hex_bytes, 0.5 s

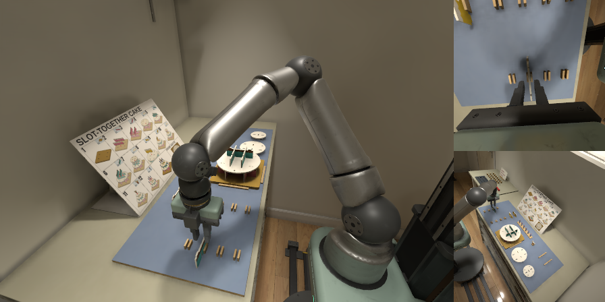R -78 451 353, 0 100 0, 97 -1 -26, 20. Base. Camera 518, -2 50 86, 100 3 0

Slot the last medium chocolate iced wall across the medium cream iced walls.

80980F919800800800D1F800800800
